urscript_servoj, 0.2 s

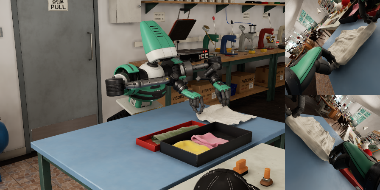R joints 116 54 -89 123 51 -68 61, 583 -99 49, 24 0 -97, 93 27 24, 0, tips 16 43 122, 23 57 124, 6 56 124, -10 43 56, -22 42 51. L joints 129 59 -103 124 56 -57 58, 586 127 51, 25 -1 -97, -92 32 -24, 0, tips 16 -42 122, 23 -57 124, 6 -56 124, -10 -43 56, -22 -42 51. Torso joints 99. Base. Camera 1668 -1438 555, -73 64 -23, 66 75 -1
servoj([2.0177, 0.9365, -1.5555, 2.1521, 0.8893, -1.1808, 1.0686]) # right
rq_move(255) # right
set_thumb([0.016, 0.043, 0.122]) # right
set_index([0.023, 0.057, 0.124]) # right
set_middle([0.006, 0.056, 0.124]) # right
set_ring([-0.010, 0.043, 0.056]) # right
set_little([-0.022, 0.042, 0.051]) # right
servoj([2.2449, 1.0316, -1.7969, 2.1607, 0.9755, -0.9979, 1.0099]) # left
rq_move(255) # left
set_thumb([0.016, -0.042, 0.122]) # left
set_index([0.023, -0.057, 0.124]) # left
set_middle([0.006, -0.056, 0.124]) # left
set_ring([-0.010, -0.043, 0.056]) # left
set_little([-0.022, -0.042, 0.051]) # left
set_torso([0.099])
set_base([0.000, 0.000, 0.0000])

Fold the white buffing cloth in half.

servoj([2.0189, 0.9338, -1.5540, 2.1508, 0.9005, -1.1867, 1.0641]) # right
set_thumb([0.016, 0.051, 0.119]) # right
set_index([0.023, 0.052, 0.123]) # right
set_middle([0.006, 0.052, 0.122]) # right
set_ring([-0.010, 0.044, 0.056]) # right
servoj([2.2451, 1.0293, -1.7953, 2.1577, 0.9916, -1.0018, 1.0043]) # left
set_thumb([0.016, -0.050, 0.119]) # left
set_index([0.022, -0.051, 0.122]) # left
set_middle([0.005, -0.053, 0.123]) # left
set_little([-0.021, -0.041, 0.051]) # left
set_base([0.000, 0.000, 0.0001])
